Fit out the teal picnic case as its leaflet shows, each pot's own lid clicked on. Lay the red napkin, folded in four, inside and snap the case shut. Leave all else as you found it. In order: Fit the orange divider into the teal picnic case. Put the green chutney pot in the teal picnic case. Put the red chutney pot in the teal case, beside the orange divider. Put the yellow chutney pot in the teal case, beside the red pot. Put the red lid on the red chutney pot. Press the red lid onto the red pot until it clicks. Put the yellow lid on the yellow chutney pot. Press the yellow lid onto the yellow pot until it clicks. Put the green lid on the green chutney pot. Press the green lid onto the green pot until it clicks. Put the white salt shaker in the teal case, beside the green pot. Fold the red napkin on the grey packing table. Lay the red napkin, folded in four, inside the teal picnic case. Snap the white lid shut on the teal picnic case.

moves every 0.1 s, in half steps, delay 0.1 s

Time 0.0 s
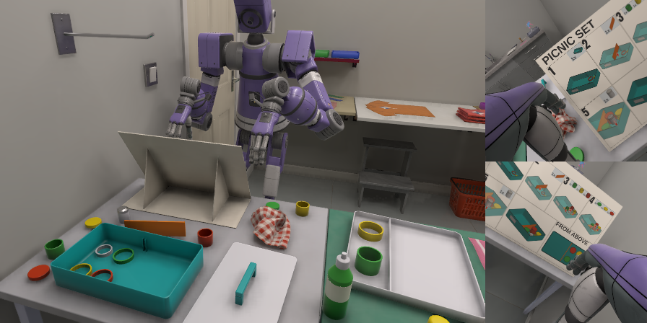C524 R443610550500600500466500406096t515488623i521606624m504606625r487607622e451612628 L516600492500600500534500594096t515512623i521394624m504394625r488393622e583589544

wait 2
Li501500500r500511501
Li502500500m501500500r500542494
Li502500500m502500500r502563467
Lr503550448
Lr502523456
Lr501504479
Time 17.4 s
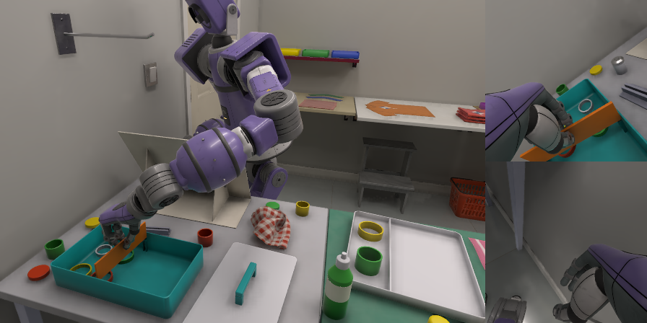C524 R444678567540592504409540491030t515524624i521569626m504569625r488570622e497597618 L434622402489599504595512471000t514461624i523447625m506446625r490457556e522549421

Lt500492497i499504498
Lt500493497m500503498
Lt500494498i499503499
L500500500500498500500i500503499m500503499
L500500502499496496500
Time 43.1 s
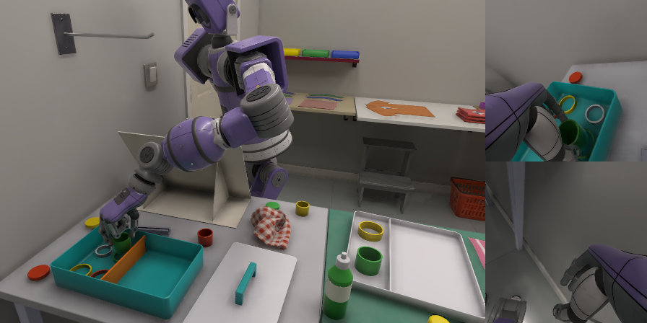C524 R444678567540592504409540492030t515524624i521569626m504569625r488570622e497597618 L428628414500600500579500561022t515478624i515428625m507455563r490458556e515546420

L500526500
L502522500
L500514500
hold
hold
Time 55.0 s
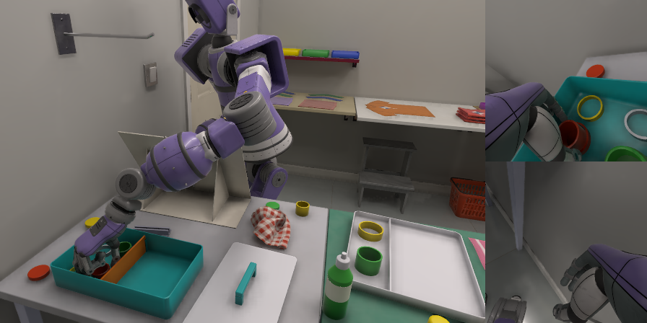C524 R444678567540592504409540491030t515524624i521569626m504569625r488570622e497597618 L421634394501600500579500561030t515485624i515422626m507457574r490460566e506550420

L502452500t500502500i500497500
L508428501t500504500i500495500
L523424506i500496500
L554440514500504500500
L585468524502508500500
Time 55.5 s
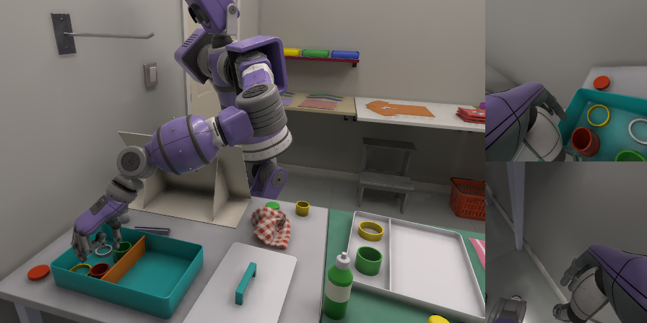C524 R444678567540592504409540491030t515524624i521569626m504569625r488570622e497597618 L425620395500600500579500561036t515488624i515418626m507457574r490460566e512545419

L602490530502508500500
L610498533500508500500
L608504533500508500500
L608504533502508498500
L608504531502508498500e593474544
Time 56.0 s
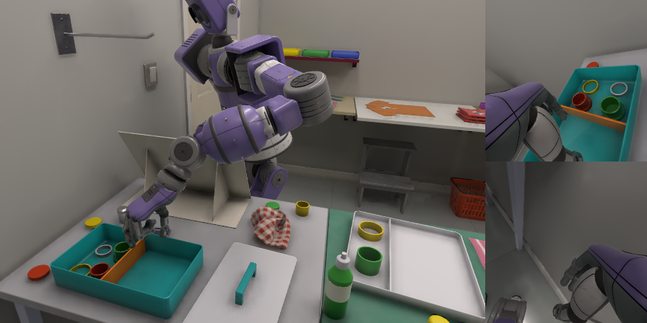C524 R444678567540592504409540491030t515524624i521569626m504569625r488570622e497597618 L451617403500600499584500555036t515488624i515418626m507457574r490460566e538539424

L608502531502508500500e594478554
L608502533500508500500
L606500532500510500500
L607504537500512498500
L603504538502514498500e550444556
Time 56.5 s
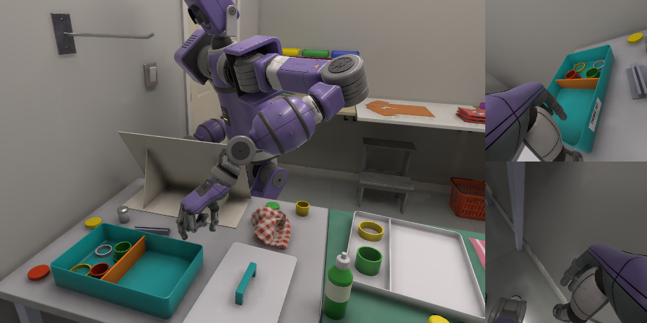C524 R444678567540592504409540492030t515524624i521569626m504569625r488570622e497597618 L482618412500600499588500547036t515488624i515418626m507457574r490460566e564529442

L593504538502516500500
L575502535502516500500
L567504533502516498500
L555500531500516498500e450414484
L547502529500518500500e438424474
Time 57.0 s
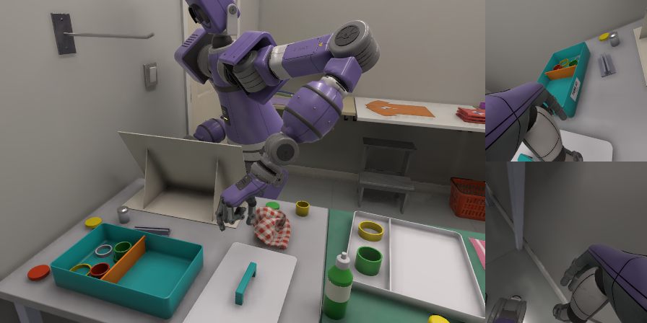C524 R444678567540592504409540491030t515524624i521569626m504569625r488570622e497597618 L501618421500600500594500535036t515489624i515418626m507457574r490460566e566514448

L541502528500516500500e447448478
L543502531502518500500e464464487
L554502539500522500500e473472493
L568502551500532500500e473474493
L570502560502538500500e477480494
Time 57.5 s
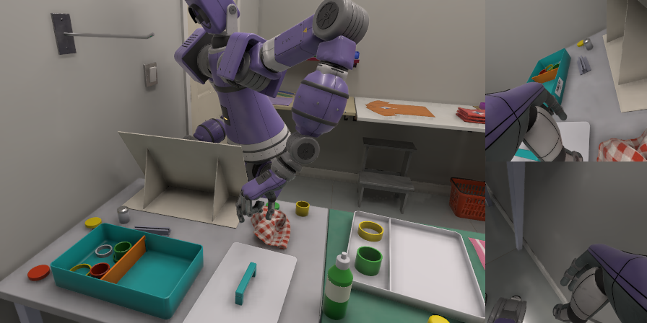C524 R444678567540592504409540491030t515524624i521569626m504569625r488570622e497597618 L515618431500600499599500514036t515489624i515418626m507457574r490460566e553499444

L566502559502538498500e483488495
L560502558500538498500
L553500555500538500500
L548500556502540500500
L546502556502540500500
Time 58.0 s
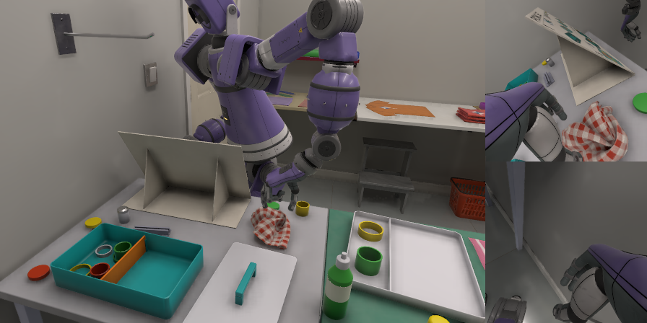C524 R444678567540592504409540491030t515524624i521569626m504569625r488570622e497597618 L529618444499600500599500483036t515489624i515418626m507457574r490460566e551498443

L544502555500538498500
L544500555500538498500
L543500555500538500500
L544500555502540500500
L545500553502538500500
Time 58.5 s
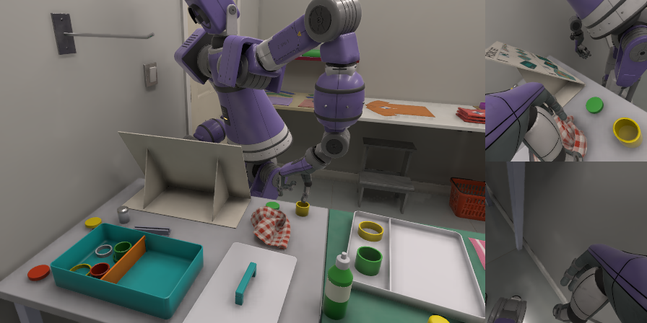C524 R444678567540592504409540491030t515524624i521569626m504569625r488570622e497597618 L542618460499600500585500447036t515489624i515418626m507457574r490460566e550499441

L544500555500538498500
L541508553500536498500
L538518548500534500500
L530530534500526500500
L515536517500514500500
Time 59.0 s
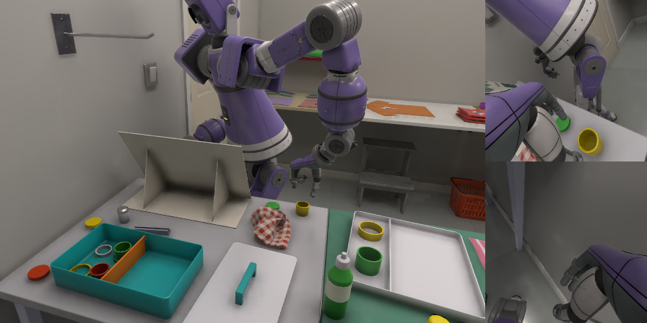C524 R444678567540592504409540491030t515524624i521569626m504569625r488570622e497597618 L551621472499600500566500425036t515489624i515418626m507457574r490460566e550501440

L505528507
hold
L500502500500500498500
hold
hold
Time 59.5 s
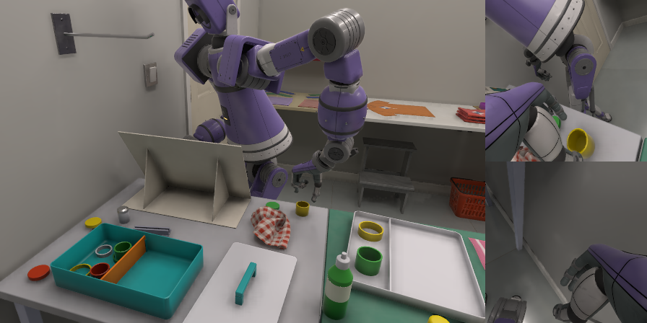C524 R444678567540592504409540491030t515524624i521569626m504569625r488570622e497597618 L553625474500600500564500423036t515489624i515418626m507457574r490460566e552507438

L498512500
L496526499t500497500i500503500
L496534499t500495500
L498534500t501490499i501509499m500500498r500499498
L500532500t500498500i500502500m500499500r500500501
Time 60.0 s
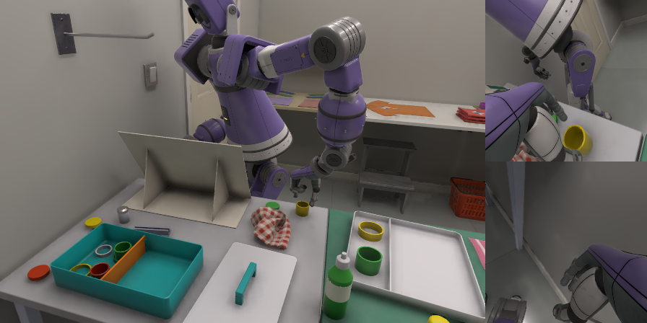C524 R444678567540592504409540491030t515524624i521569626m504569625r488570622e497597618 L552631474500600500564500423029t515483624i515422625m507457573r490460565e553513436

L498526500t500502500i500498500r500500501
L500514500
Lt500503500i500498500
hold
Lt500497500i500503500
Lt500495500i500505500
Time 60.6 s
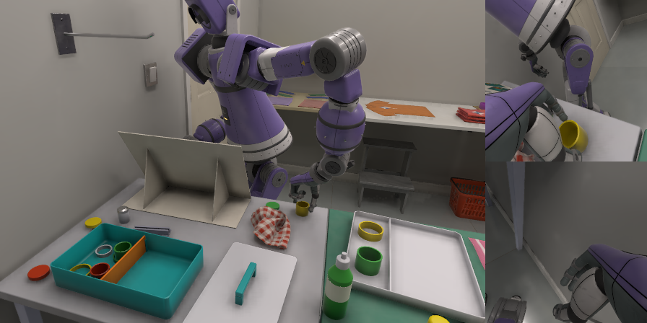C524 R444678567540592504409540491030t515524624i521569626m504569625r488570622e497597618 L552635473500600500564500423032t515486624i515421625m507456574r490460566e553517435

Lt500495500
Lt500496500i500505500
Lt500496500i500505500
Li500505500
hold
Lt500490498i501510498m500500498r500500497
Lt501484496i502516496m500500497
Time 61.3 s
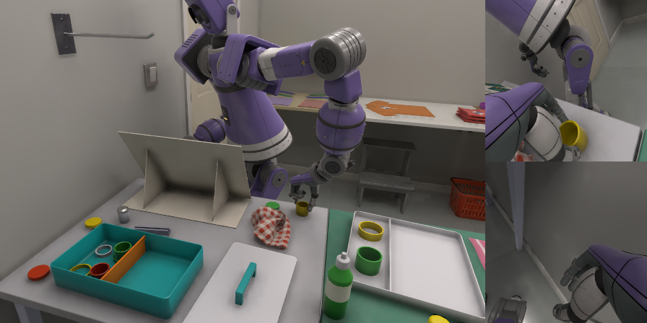C524 R444678567540592504409540491030t515524624i521569626m504569625r488570622e497597618 L552635473500600500564500423023t515480624i515428626m507456573r490460566e553517435

Lt501483496m500500497r500500497
Lt501482496i502517496m500500497r500500497
Lm500500497r500500497
Lm500500497r500500497
Lm500500497r500499497
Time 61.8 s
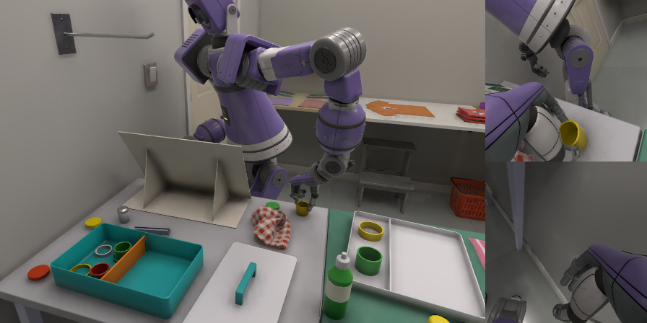C524 R444678567540592504409540491030t515524624i521569626m504569625r488570622e497597618 L552635473500600500564500423022t515479624i515428625m507456569r490460561e553517435

hold
L500496500m500500497r500499497
L500478500
L500454500m500500497r500499498
L497430495500498500500
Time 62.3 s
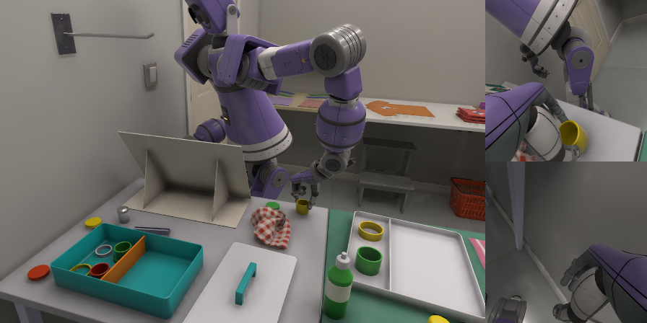C524 R444678567540592504409540492030t515524624i521569626m504569625r488570622e497597618 L552632473500600500564500423022t515479624i515428625m507456564r490458557e553515436

L490418490502494500500
L473432472502482500500
L456454453500470500500
L446478441500464500500
L444494439500462502500
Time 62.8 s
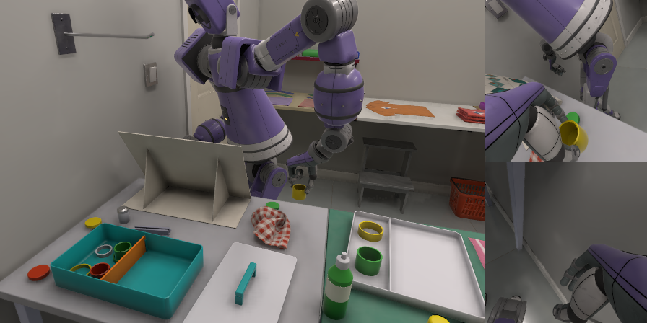C524 R444678567540592504409540492030t515524624i521569626m504569625r488570622e497597618 L544616465501600500577500436022t515479624i515428625m507456563r490458556e547496441

L443500436500460502500
L443500438500460502500
L443500438500460500500
L443500438498460500500
L443500438498460500500
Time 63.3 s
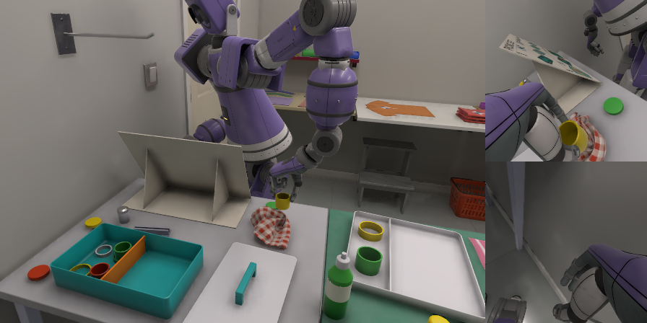C524 R444678567540592504409540492030t515524624i521569626m504569625r488570622e497597618 L529616449500600501594500467022t515479624i515428625m507456563r490458556e546495442

L443500438500462502500
L443500438500462502500
L441500438498462500500
L438500439498460500500
L436500441500462500500t503482497m500499500r500499500
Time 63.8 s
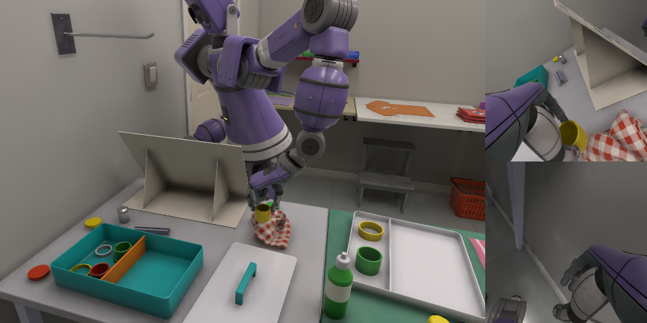C524 R444678567540592504409540492030t515524624i521569626m504569625r488570622e497597618 L515616434500600501600500498022t515479624i515428625m507456563r490458556e547496442

L428500440500460500500
L426500439498462500500
L436500453498470502500
L449498468498478502500
L458498476498484500500
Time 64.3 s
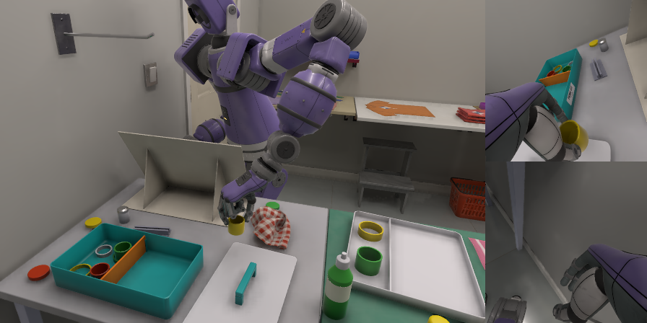C524 R444678567540592504409540492030t515524624i521569626m504569625r488570622e497597618 L498616420500600501596500529022t516479625i515428625m507455563r490457556e553503442

L460500476500486500500t500482496e556580517
L444500471500482500500e531586500
L420500460498476500500
L398498456498472500500
L390498459498472500500
